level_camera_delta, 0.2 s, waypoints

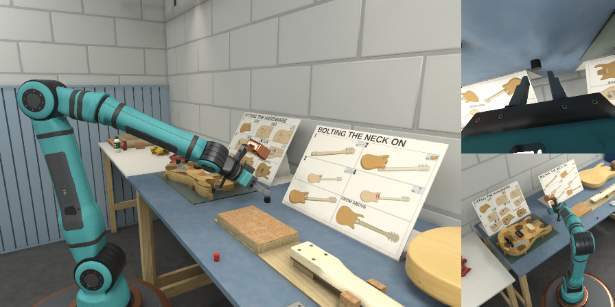R 110 359 1011, 75 60 28, -36 0 93, 37. Camera 405, 0 22 98, 100 0 0

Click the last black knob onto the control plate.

R505509502
